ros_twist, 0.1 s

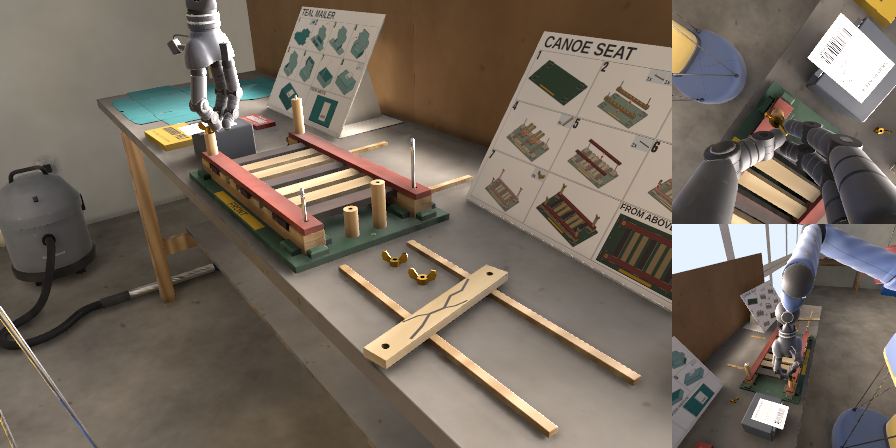R 602 159 943, 0 6 -100, 83 56 3, 0, tips 0 -10 175, 15 10 177, -15 6 176. Base. Camera 256 -957 1244, 42 80 -43, 86 -50 -8

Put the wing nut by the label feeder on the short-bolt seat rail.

twist: {linear: {x: -0.021, y: 0.017, z: -0.011}, angular: {x: -0.07, y: -0.03, z: 1.08}}
gripper: {position: 0.023}
thumb: {thumb_x: 0.000, thumb_y: -0.091, thumb_z: 0.005}
index: {index_x: 0.000, index_y: 0.105, index_z: 0.000}
middle: {middle_x: 0.000, middle_y: 0.098, middle_z: 0.010}
cmd_vel: {linear: {x: 0.000, y: 0.000}, angular: {z: 0.00}}
